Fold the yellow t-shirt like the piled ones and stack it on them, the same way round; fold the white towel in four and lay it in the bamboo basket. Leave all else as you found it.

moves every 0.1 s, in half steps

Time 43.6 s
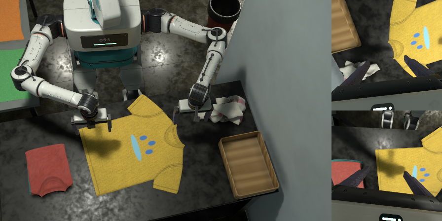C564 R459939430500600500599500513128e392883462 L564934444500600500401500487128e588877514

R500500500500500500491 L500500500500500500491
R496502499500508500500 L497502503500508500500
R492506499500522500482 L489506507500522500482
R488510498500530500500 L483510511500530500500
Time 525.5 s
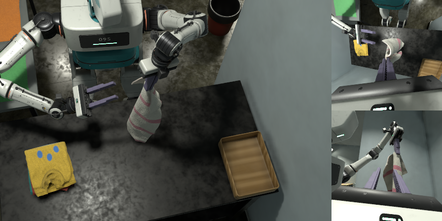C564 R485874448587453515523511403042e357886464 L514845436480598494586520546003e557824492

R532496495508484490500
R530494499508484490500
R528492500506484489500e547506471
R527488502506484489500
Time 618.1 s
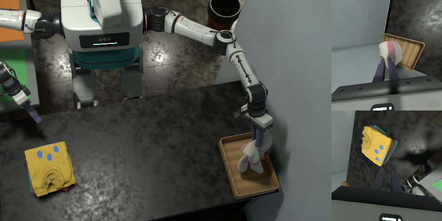C564 R400931438539586468449550570020e331861520 L629904407522590462447544572012e593865502

L508504484492524486500
L510504485492522486500
L509502482490522488500
L508504479488520487500
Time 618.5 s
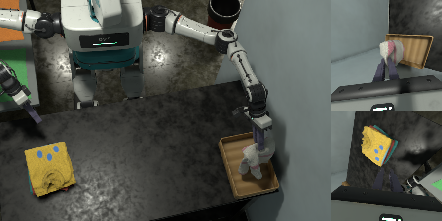C564 R400931438539586468449550570020e331861520 L631905403523584451467554577012e595867505

L508506479487518489500
L510504480489516489500
L510504480488514491500
L508506478486510493500
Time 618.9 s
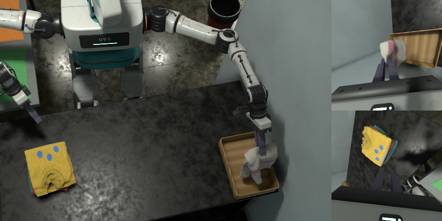C564 R400931438539586468449550570020e331861520 L632906399523579443478562576012e597870508

L506508477486508493500
L506508477486508493500
L507508475486508493500
L508510473483506494500
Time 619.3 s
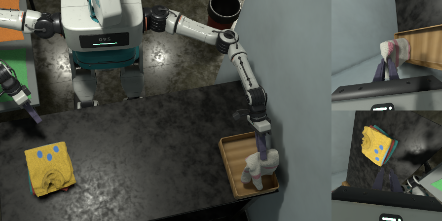C564 R400930438539586468449550570020e331861520 L634908393523570433486571569012e598873509

L508512473483504494500
L508510473485504494500
L506508477486504497500
L503506486490502498500
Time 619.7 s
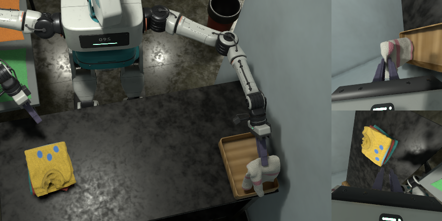C564 R400931438539586468449550570020e331861520 L636911388523562425490578562012e598876509

hold
hold
hold
hold
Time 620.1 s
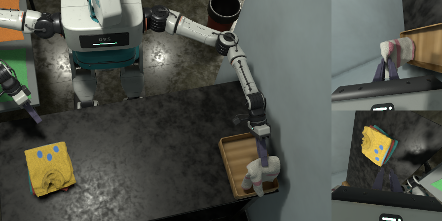C564 R400931438539586468449550570020e331861520 L636911388523562425490578561012e598877510

L501498498498500499500
hold
L501498498
hold
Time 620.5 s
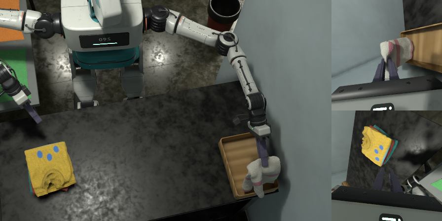C564 R400931438539586468449550570020e331861520 L636911387524562425490579561012e598877509

hold
hold
hold
hold
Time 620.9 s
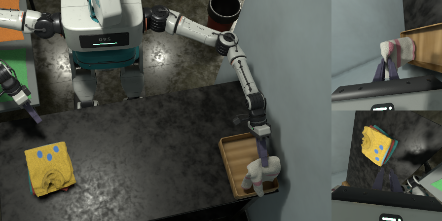C564 R400931438539586468449550570020e331861520 L636911387524562425490579561012e598877509

hold
hold
hold
hold
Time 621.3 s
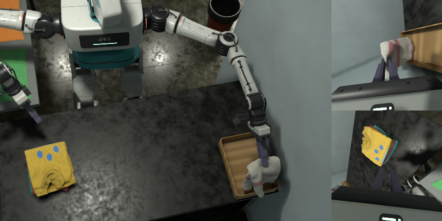C564 R400931438539586468449550570020e331861520 L636911387524562425490579561012e598877509

hold
hold
hold
L500504494496500500500
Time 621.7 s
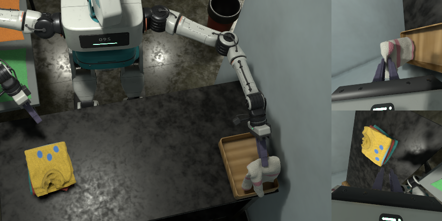C564 R400931438539586468449550570020e331861520 L636911387524562425490579561012e598877509

L500510487494500500500
L502514484494502500500
L501514485494502500500
L500514489494500500500
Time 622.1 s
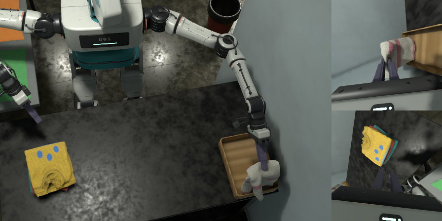C564 R400931438539586468449550570020e331861520 L636914384523559422490581558012e597879508

L501514492496500500500e500502496
L500516494496502500500e501502498
L499518497497502501500
L499520504
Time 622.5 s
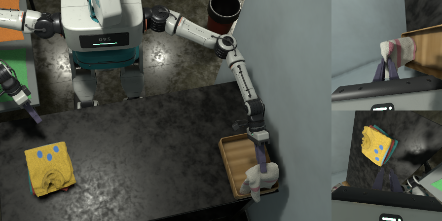C564 R400931438539586468449550570020e331861520 L636918383522558421490582557012e597880507

L497520507499500502500
L498522512501500503500
L497522514501502503500
L496522516503502503500
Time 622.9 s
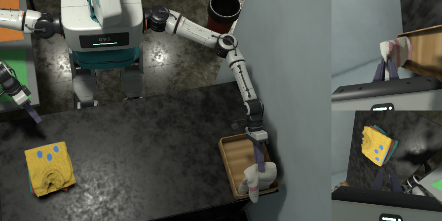C564 R400931438539586468449550570020e331861520 L635923386520559422489581558012e598881509

L496520516503500503500
L497520518505500504500
L497522520507502503500
L495522519507502503500
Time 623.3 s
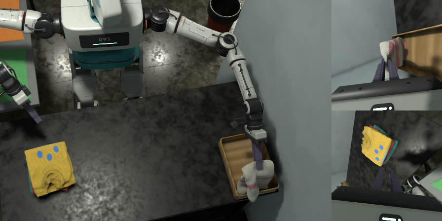C564 R400930438539586468449550570020e331861520 L634928390518563425487578562012e599882512

L497520520507500505500
L497522520507500505500
L497522520509500503500
L495522519509500503500
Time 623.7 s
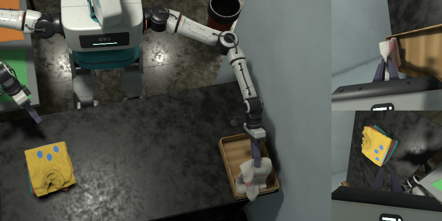C564 R400930438539586468449550570020e331861520 L634932394516568428485574566012e599882514

L494520521509500503500
L495522524511500504500
L496522522512500502500
L496522522512500502500
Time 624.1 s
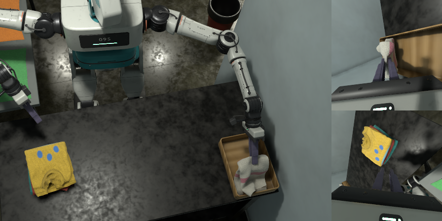C564 R400931438539586468449550570020e331861520 L633937399515573433484568571012e600882515

L496522522512500502500
L496522522512500502500
L495522519514500503500
L495520519513500505500
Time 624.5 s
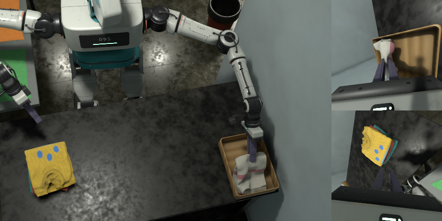C564 R400931438539586468449550570020e331861520 L632942404513579440482561577012e600882515

L495520519511500504500
L496520522512500502500
L496520522512500502500
L495518519512500502500
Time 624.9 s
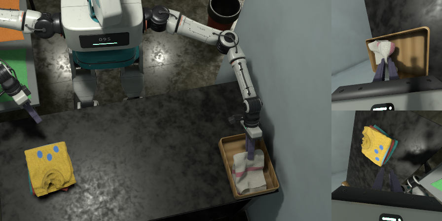C564 R400931438539586468449550570020e331861520 L631946408512584447481555582012e600883515

L495518519512500502500
L495518519512500502500
L497518520512500502500e498494493
L497518518512500502500
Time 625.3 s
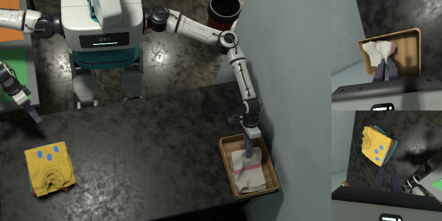C564 R400930438539586468449550570020e331861520 L630950412511588453481548585012e599882515

L497516518512500502500
L496516518510500502500
L496514518509500503500
L496514518509500503500
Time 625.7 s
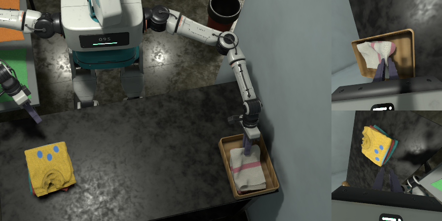C564 R400931438539586468449550570020e331861520 L629954416509591460480541589012e599882514

L495514513508500501500
L497514514508500501500
L497512514507500503500
L498512512507500503500
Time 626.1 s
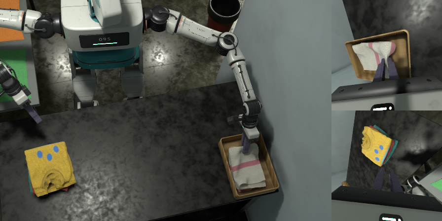C564 R400931438539586468449550570020e331861520 L629957419508593465479536591012e599883513

L498510510506502500500
hold
L499502504502500501500
L499500502
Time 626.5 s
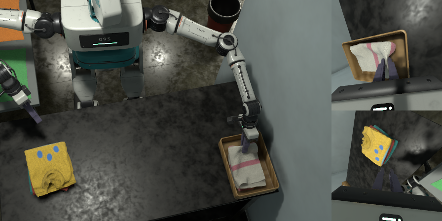C564 R400931438539586468449550570020e331861520 L628958420507594467480534592012e599883513

hold
hold
L502492494498500499500
L502482490496500499500
L502478488494500498500
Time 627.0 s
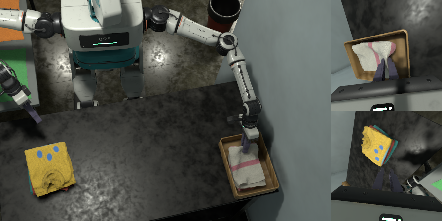C564 R400931438539586468449550570020e331861520 L629956419508593465480536591012e599883513

L502478488493500497500
L503476486492500499500
L504474484492500499500
L504474482490500498500
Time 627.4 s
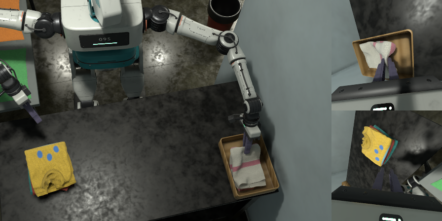C564 R400931438539586468449550570020e331861520 L629951416509591459480542589012e599882514

L503472482490500498500
L505470481488500498500
L505470481487500495500
L506470479487500495500
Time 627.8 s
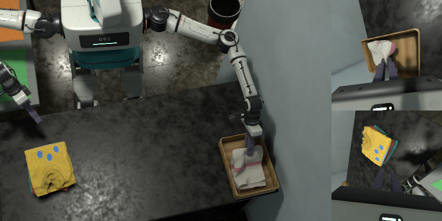C564 R400931438539586468449550570020e331861520 L630945412511587452481549585012e600881516

L505468476486500497500
L505466476486500497500
L505466476484500496500
L506466477484500496500
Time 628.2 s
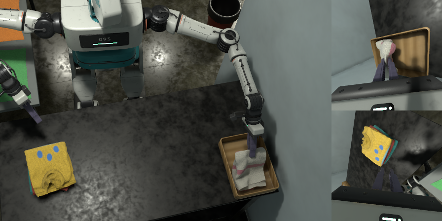C564 R400931438539586468449550570020e331861520 L631937407513582444482558580012e600881516

Re500502500 L507466475484500496500e501490503
L505466474485500494500
L505464474485500494500
L505464474487500495500
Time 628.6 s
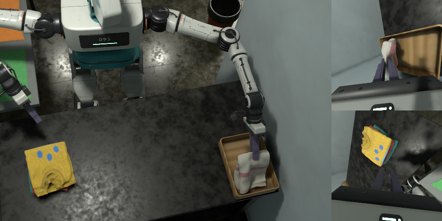C564 R400931438539586468449550570020e331861520 L633930401515575435484566573012e600879517

L507462475487500495500
L505462474487498495500
L505460474486498497500
L505460474487500495500
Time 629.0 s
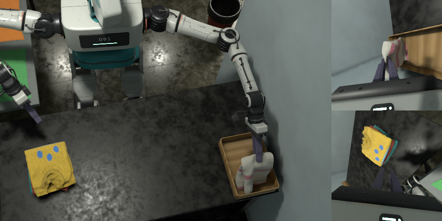C564 R400930438539586468449550570020e331861520 L634922396518569430486572568012e600878515

L505462474487500495500
L506462472487500495500
L508464473487500495500
L506466472487498495500
